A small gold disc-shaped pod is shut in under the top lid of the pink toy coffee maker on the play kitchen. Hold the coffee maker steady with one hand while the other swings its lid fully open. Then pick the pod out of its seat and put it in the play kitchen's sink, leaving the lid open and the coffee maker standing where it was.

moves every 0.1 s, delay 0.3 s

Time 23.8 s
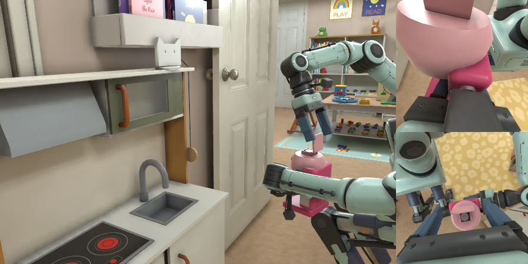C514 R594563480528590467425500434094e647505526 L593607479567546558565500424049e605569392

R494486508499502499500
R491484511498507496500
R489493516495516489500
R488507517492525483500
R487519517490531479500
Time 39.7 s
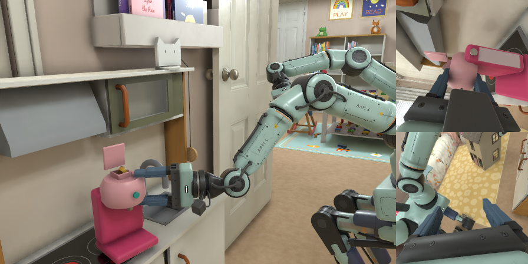C514 R587555517514562423405530507094e653509555 L465575422401500488500600499058e575524449

L497503498500473501500e491527519
L498506499500482501500
L500506499500491501500
L500504500
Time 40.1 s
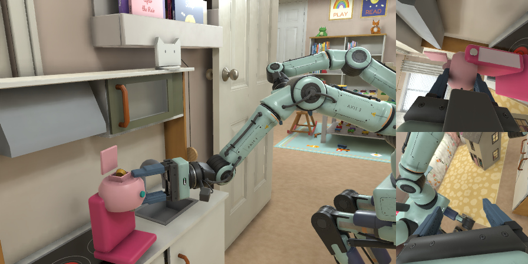C514 R587555517514562423405530507094e653509555 L464575421413501451501600500058e572527460

hold
hold
L500501500500500500512
hold
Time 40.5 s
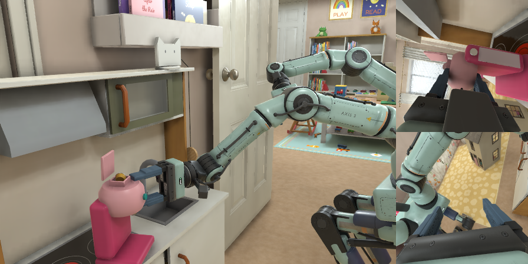C514 R587555517514562423405530507094e653509555 L463577421422500437500600500058e570534462

hold
hold
hold
hold
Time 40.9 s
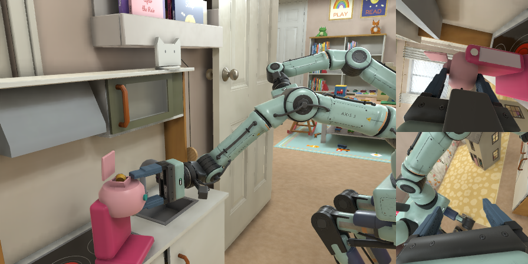C514 R587555517514562423405530507094e653509555 L463577421422500437500600500070e570534462

L502500502
L505500505
L511500509
L517500513501500501496
L521496515507501503500
L522491514515502505492
